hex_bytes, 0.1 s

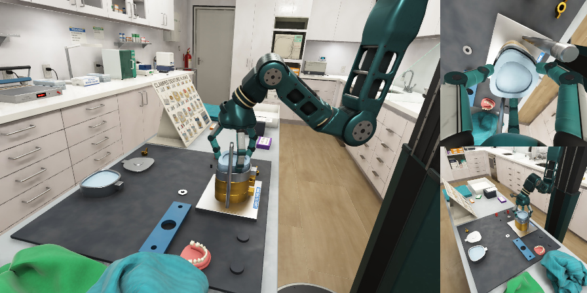R 52 273 591, 1 100 1, 93 0 -36, 80, tips 0 -46 152, 44 25 152, -42 24 152. Base. Camera 1287, 2 38 93, 100 -5 0

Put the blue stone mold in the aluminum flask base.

7FE803817800800800900800800800800800800800800800800800800
